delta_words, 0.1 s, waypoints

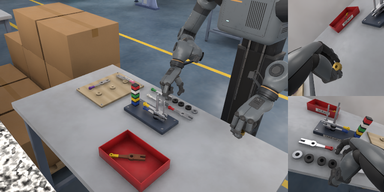R 147 600 912, 23 95 -23, -82 6 -56, 27, tips 17 16 108, 27 77 109, 6 43 75, -13 40 67. L 339 544 628, -1 100 0, 81 1 59, 21, tips 17 -27 123, 25 -65 125, 6 -64 124, -14 -42 56. Base. Camera 619, 1 55 84, 100 -2 0

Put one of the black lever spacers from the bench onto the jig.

R right 2 down 6 near 2 cw 1 close 6t500506500i499495500m500500500r500500499 L near 1 close 14t501485496i500508498m499509496r500500500 B499500500
